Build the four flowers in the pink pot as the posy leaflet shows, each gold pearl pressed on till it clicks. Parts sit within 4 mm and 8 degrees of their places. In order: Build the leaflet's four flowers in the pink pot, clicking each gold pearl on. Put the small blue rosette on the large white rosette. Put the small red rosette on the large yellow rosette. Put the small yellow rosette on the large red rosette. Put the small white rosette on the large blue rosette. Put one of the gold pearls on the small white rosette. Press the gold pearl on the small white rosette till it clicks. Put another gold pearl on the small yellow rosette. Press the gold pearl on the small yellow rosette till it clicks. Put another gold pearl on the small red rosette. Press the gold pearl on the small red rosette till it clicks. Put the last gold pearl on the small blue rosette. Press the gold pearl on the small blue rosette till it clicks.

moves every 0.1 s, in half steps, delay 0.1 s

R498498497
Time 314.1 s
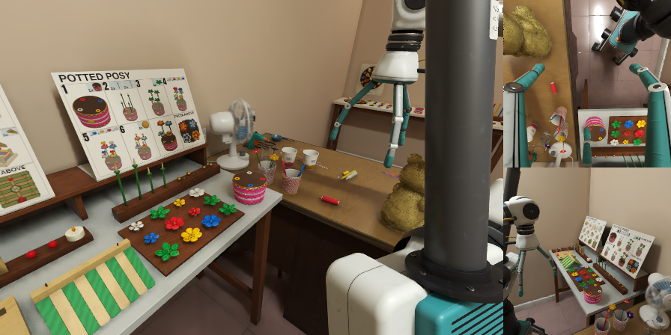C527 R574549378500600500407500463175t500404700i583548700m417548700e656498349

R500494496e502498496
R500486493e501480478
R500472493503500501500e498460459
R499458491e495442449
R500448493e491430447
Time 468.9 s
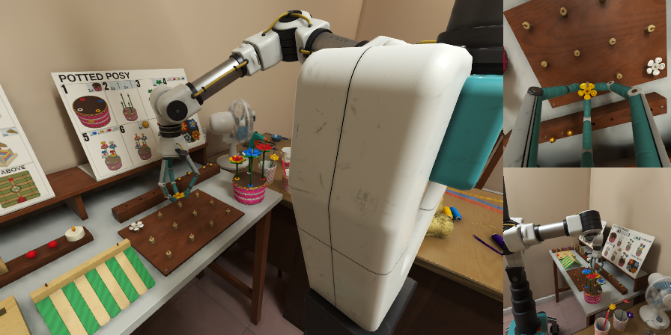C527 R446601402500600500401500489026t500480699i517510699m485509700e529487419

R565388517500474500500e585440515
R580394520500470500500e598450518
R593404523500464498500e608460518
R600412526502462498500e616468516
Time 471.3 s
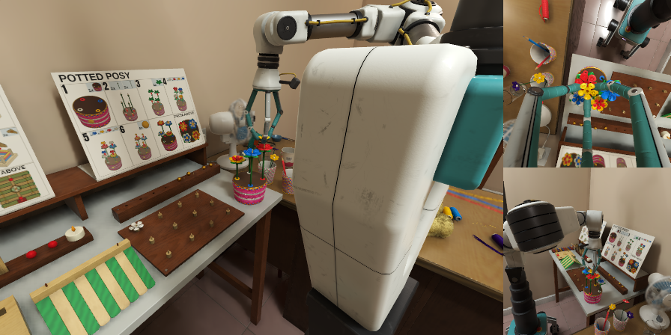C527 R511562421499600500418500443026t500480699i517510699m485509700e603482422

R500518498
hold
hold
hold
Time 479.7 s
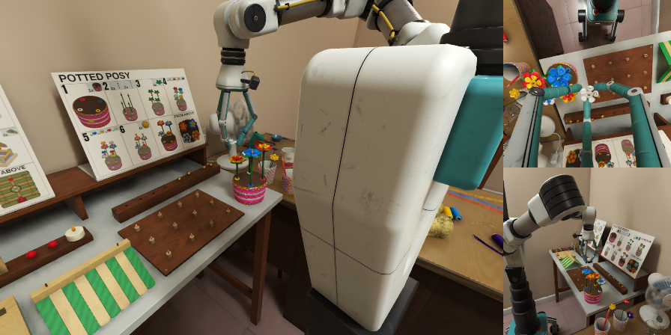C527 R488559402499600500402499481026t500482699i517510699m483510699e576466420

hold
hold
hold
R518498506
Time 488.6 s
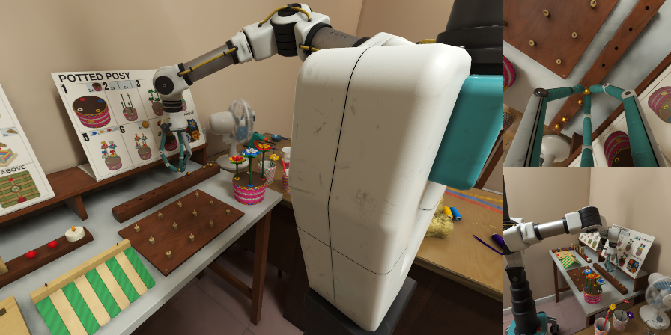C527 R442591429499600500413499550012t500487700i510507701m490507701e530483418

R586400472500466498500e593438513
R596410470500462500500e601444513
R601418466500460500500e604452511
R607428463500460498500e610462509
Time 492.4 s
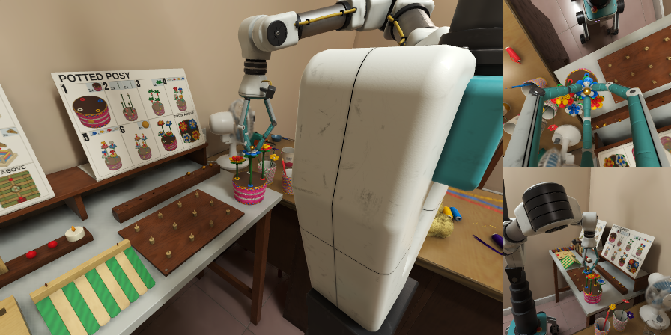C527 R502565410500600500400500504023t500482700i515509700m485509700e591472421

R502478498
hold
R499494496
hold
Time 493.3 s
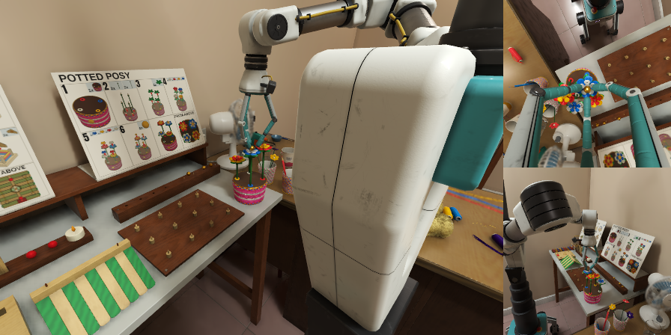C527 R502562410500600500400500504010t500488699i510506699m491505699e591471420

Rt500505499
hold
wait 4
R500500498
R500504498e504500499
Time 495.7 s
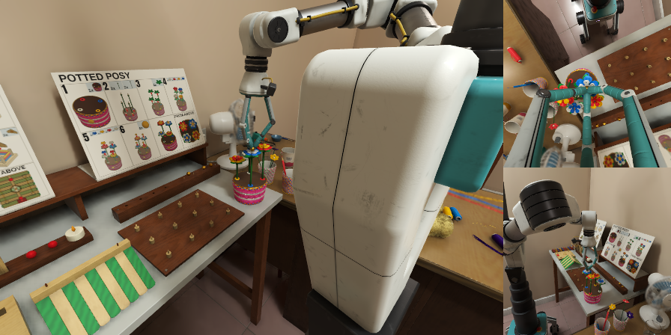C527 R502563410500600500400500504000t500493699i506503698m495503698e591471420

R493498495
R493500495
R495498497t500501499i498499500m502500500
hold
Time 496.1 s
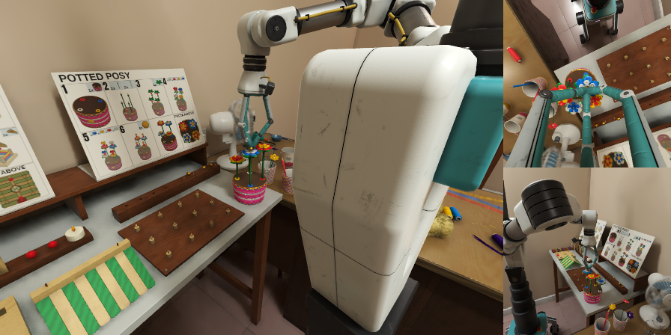C527 R501563410500600500400500504000t500495699i505502698m495502698e590471420

R497496496i498499500
hold
hold
hold
R501488496t500496501i503502501m496502501
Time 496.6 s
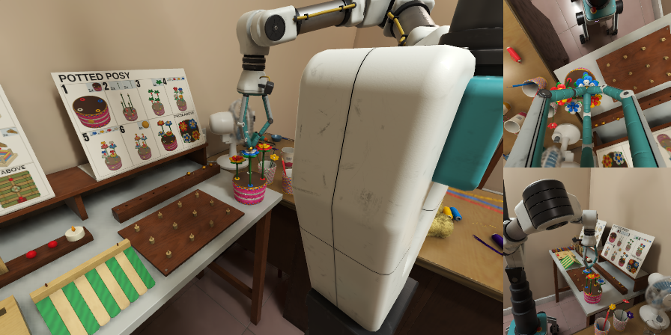C527 R501563410500600500400500504000t500494699i505503699m495503699e590470420

R501478496t500491501i508505501m492505501
R499462496t500489500i510506500m490506500
R500452498i507504500m493504500
R500448498e512482489
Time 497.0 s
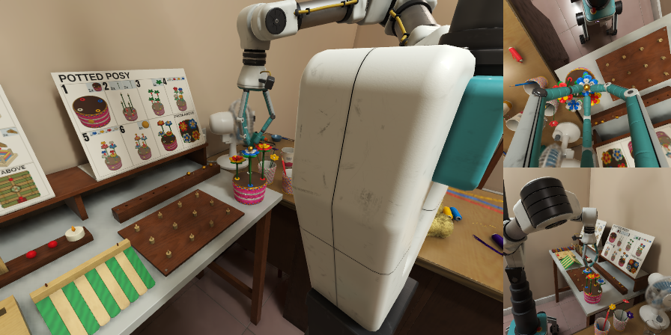C527 R501557410500600500400500504021t500483699i515508699m485508699e591469419

R499452496
R499464496
hold
hold
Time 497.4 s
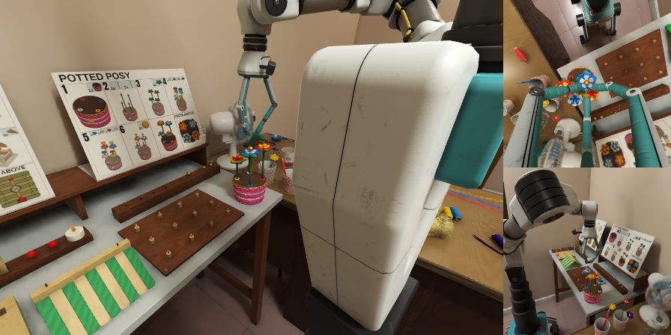C527 R501551410500600500400500504022t500482699i515509699m485509699e591466418

hold
hold
R472490512500490500500
R443486528500480500500
R417498542500468500500e425502514
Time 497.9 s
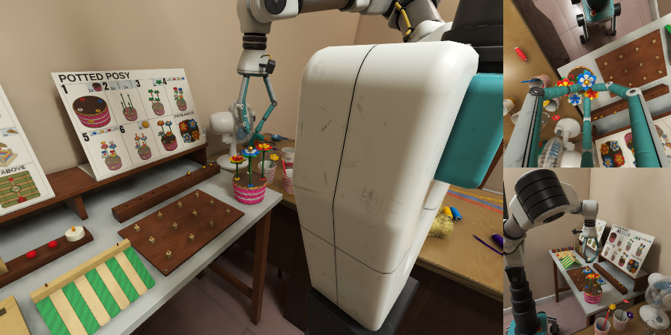C527 R499550411500600500400500501022t500482699i515509699m485509699e588466418

R407512546500460500500e415508516
R413524543502456500500e420516517
R426526536502458502500e434522516
R452518522502472502500
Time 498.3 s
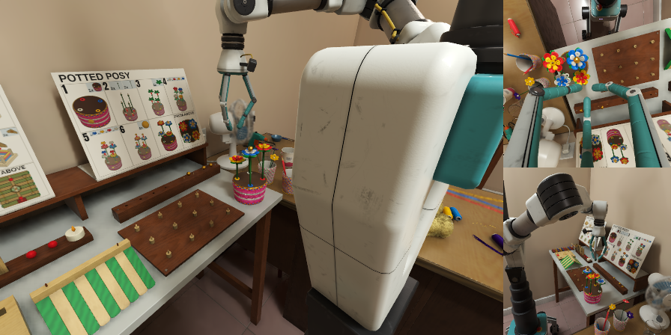C527 R484553419501600500402500478022t500482699i515509699m485509699e573467421

R477508509500486502500
hold
hold
hold
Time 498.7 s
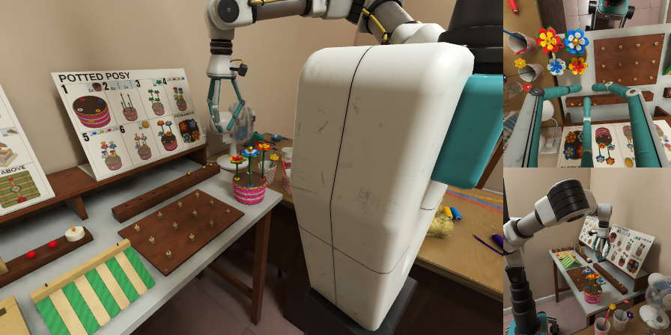C527 R479555421500600500405500469022t500482699i515509699m485509699e570468422

hold
R470500512500488500500
R441506529500476500500
R422522539502466500500e424526508
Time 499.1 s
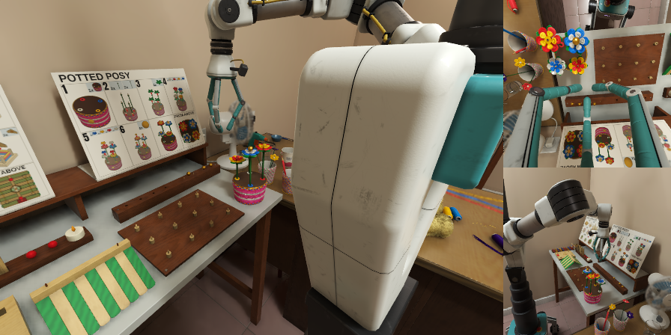C527 R477555423500600500406500465022t500482699i515509699m485509699e566469422

R422536539502460500500e424532508
R433540532502456500500e436536507
R442540526500454502500e444538508
R452542524500452502500
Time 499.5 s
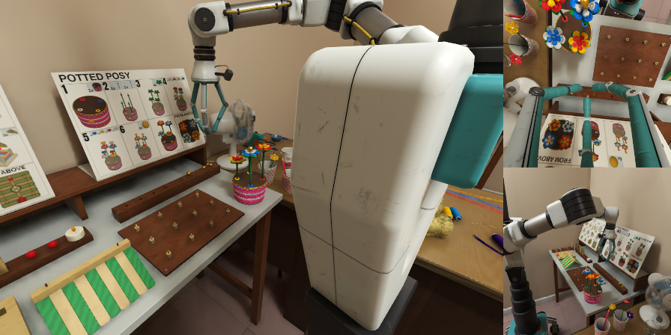C527 R464561430500600500417500444022t500482699i515509699m485509699e554475423

R457540521500452502500
R461540518502454502500
R461540518502454502500
R463544518502454502500
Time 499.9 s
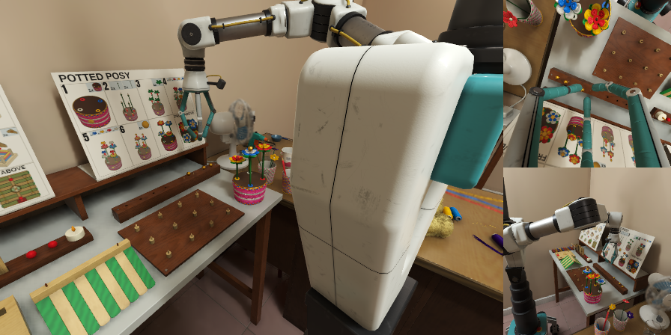C527 R457568434500600500436500423022t500482699i515509699m485509699e546481424

R463548516500454500500e459540500
R464554516500454500500e457540499
R463562518502454500500
R463580518502454502500
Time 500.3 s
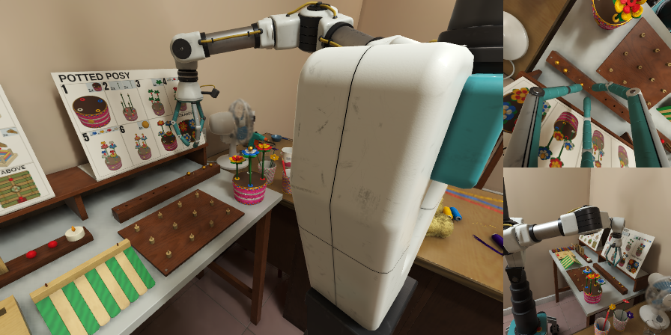C527 R450577437500600500460500408022t500482699i515509699m485509699e539488424

R463596516502456502500
R472600512500468502500e461564498
R483590506500480500500
R494558501502490500500
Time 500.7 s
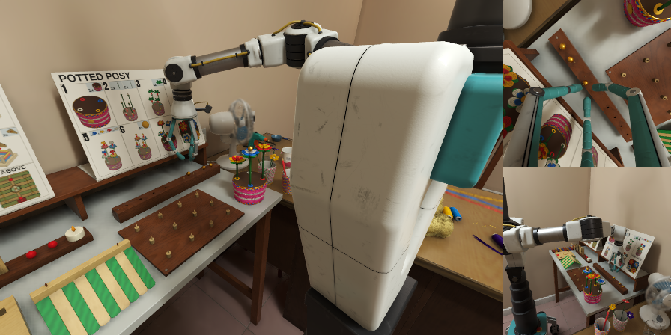C527 R444593440500600500483500402022t500482699i515509699m485509699e532499423

hold
R500504498502498502500
hold
hold
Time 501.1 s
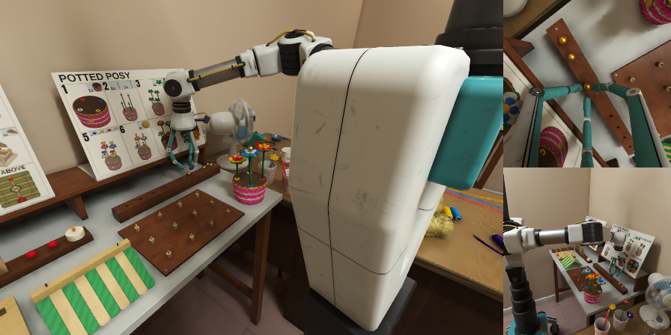C527 R444599441500600500486500401022t500482699i515509699m485509699e531501423

R502516498
R504532497
R504538497
R502530498
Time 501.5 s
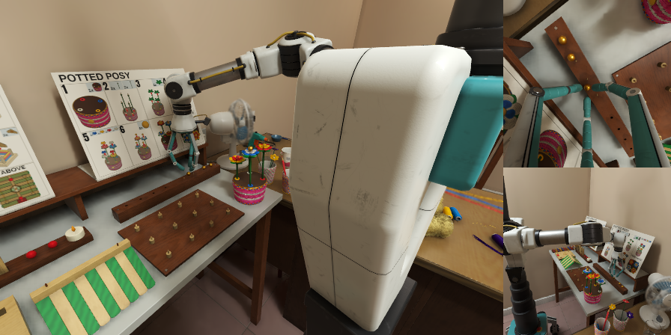C527 R444602441500600500486500401022t500482699i515509699m485509699e531503424

R500516498
hold
hold
hold
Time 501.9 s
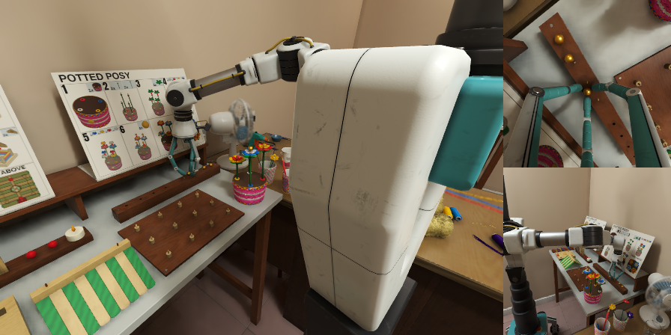C527 R444606441500600500486500401022t500482699i515509699m485509699e531505424

hold
Rt500505500i496498501m504498501
hold
Ri496497500m504497500
Ri495497499m505497499
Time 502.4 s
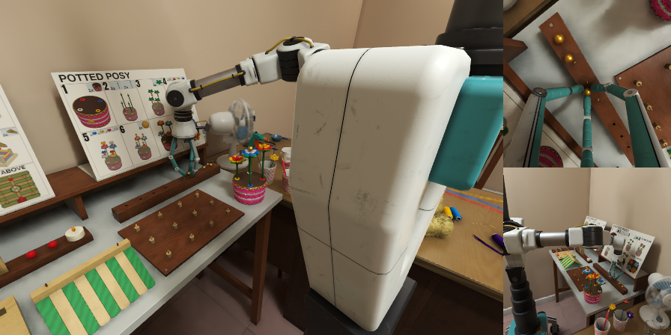C527 R444606441500600500486500401014t500487699i512507700m488507700e531505424

Rm505497499
Ri494497499m506497499
Rt500501500i493497499m507497499
Rt500502500i492497498m508497498
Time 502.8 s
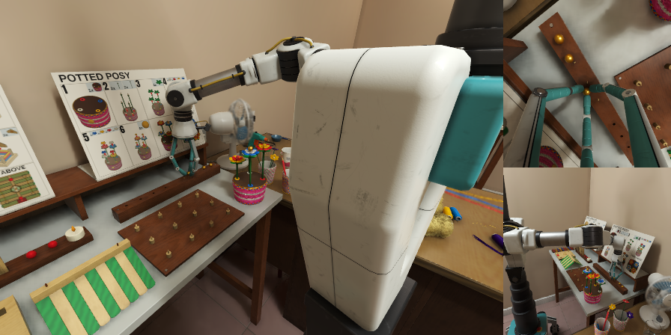C527 R444606441500600500486500401012t500486700i510505701m489505701e531505424

Rt500503500i491497497m509497497
Rt500505499i491498497m509497497
Ri490498497
hold
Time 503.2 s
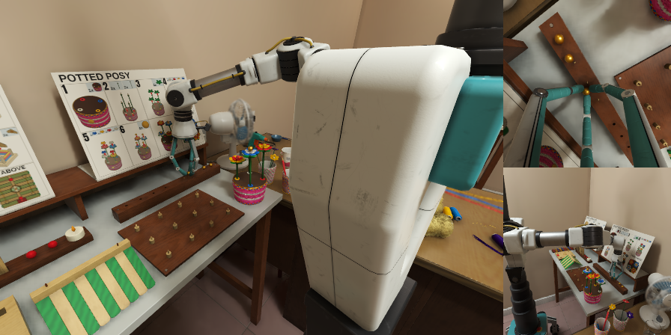C527 R444606441500600500486500401011t500486700i510506701m490506701e531505424

hold
R501484496
R503466495500502500500
R509436494500504500500e513466501
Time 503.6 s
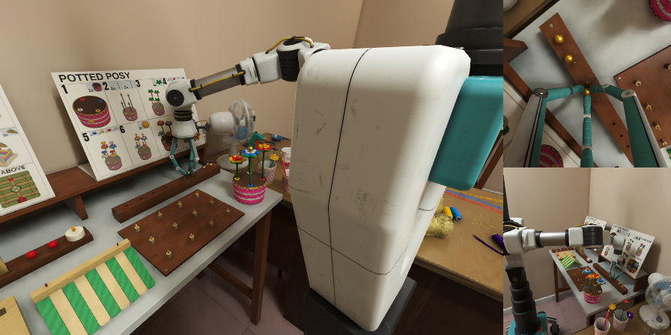C527 R444604441500600500485500401011t500486700i509506701m490506701e531504424

R519414492500508500500e523452503
R538394486500512500500
R559390479500518500500
R579394475500522500500e584434513
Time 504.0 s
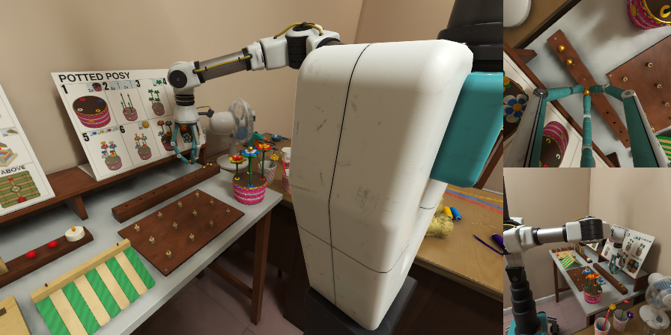C527 R450588439499600501479500402011t500486700i509506701m490506701e539494425

R592400470500526500500e596436510
R603410466498530498500e604442507
R609418465498532498500
R613428464498530498500
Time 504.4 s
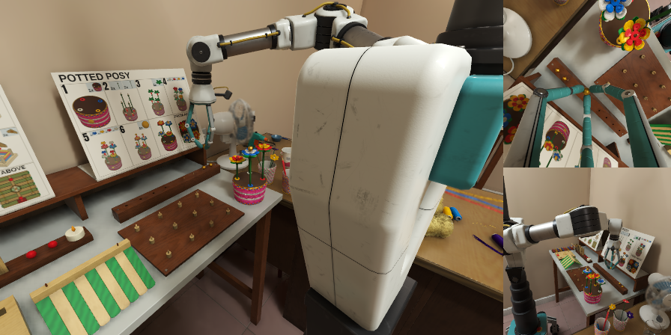C527 R467572434499600501463500407011t500486700i509506701m490506701e558483427

R617436463500528498500
R621442462500522498500e621476491
R622448460500518498500
R624456460498512498500
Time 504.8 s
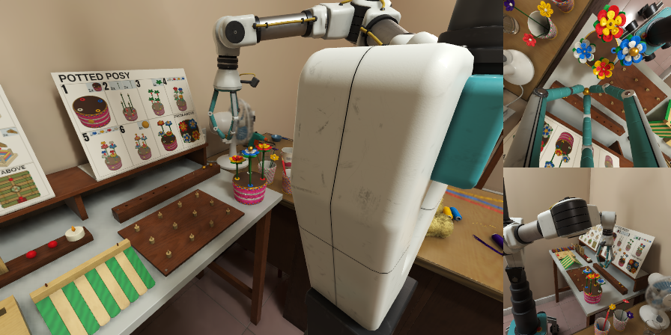C527 R485563429499600501451500413011t500486700i509506701m490506701e574479426

R624466460498508498500
R613482464
R594494470e592528483
R559500479e554516487
